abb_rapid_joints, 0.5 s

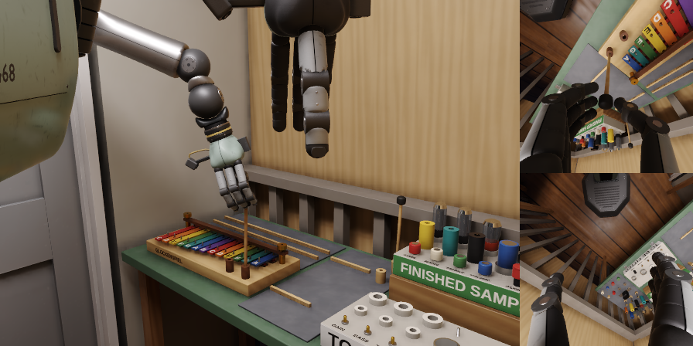R joints 132 18 -105 117 -71 35 99, 410 -33 466, 0 0 -100, 0 100 0, 126, tips 0 -75 145, 23 74 147, 0 74 147, -23 74 147. L joints 72 113 -96 123 -47 -5 -4, 332 528 227, 33 -6 -94, 17 98 0, 24, tips 0 21 145, 23 -20 146, 0 -21 146, -23 -21 146. Torso joints 912. Base. Camera 359 -489 531, 1 97 -24, 100 -1 -3
T_ROB_R: MoveAbsJ [131.8,18.4,-104.6,116.9,-70.6,34.9,99.4], vmax, fine, tool0;
T_ROB_R: g_MoveTo 126.1;
T_ROB_R: Set_thumb [0.0,-75.3,145.1];
T_ROB_R: Set_index [23.0,73.6,146.7];
T_ROB_R: Set_middle [0.0,73.6,146.7];
T_ROB_R: Set_ring [-23.0,73.6,146.7];
T_ROB_L: MoveAbsJ [71.7,112.8,-95.7,122.7,-47.2,-5.2,-3.7], vmax, fine, tool0;
T_ROB_L: g_MoveTo 24.1;
T_ROB_L: Set_thumb [0.0,20.9,144.8];
T_ROB_L: Set_index [23.0,-20.3,146.2];
T_ROB_L: Set_middle [0.0,-20.9,146.2];
T_ROB_L: Set_ring [-23.0,-21.1,146.4];
Set_torso [912.0];
Set_base [0.0,0.0,0.0];

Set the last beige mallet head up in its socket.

T_ROB_L: MoveAbsJ [71.5,113.4,-95.8,122.4,-46.9,-4.7,-4.5], vmax, fine, tool0;
T_ROB_L: g_MoveTo 19.8;
T_ROB_L: Set_thumb [0.0,19.9,144.8];
T_ROB_L: Set_index [23.0,-19.0,146.2];
T_ROB_L: Set_middle [0.0,-17.8,146.9];
T_ROB_L: Set_ring [-23.0,-17.8,146.4];
Set_base [0.1,0.1,0.0];
